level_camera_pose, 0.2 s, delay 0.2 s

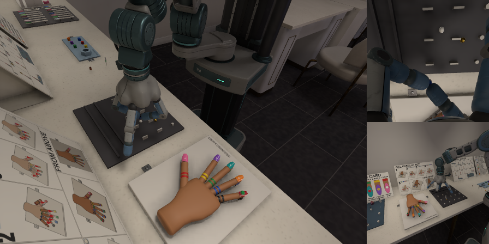R -86 430 424, 0 100 2, 99 0 -15, 2, tips 0 -11 127, 112 0 148, 0 10 128, -112 0 148. Base. Camera 510, 6 70 71, 100 -9 0
R479607356500600502599500485002t500500500i500500500m500500500r500500500 B500500500

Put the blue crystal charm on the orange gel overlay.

R502599344500600500599500483000t500502498i495500504m500497497r505500504
